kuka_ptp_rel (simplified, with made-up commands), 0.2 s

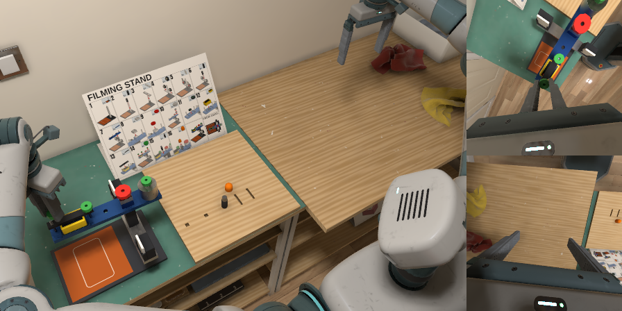R joints 123 40 -108 64 -70 104 -158, 682 -398 348, 0 0 -100, 0 100 0, 128. L joints 140 64 -130 84 110 -98 148, 559 557 284, 1 -1 -100, -73 -68 0, 24. Torso joints 621. Camera -92 431 1123, 57 -30 -76, -44 -90 2

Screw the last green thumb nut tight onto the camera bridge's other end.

L: PTP_REL {A1 -0.14, A2 0.34, A3 -0.04, A4 -0.84, A5 -0.18, A6 -0.36, A7 -0.12}
L: GRIP(0.0)
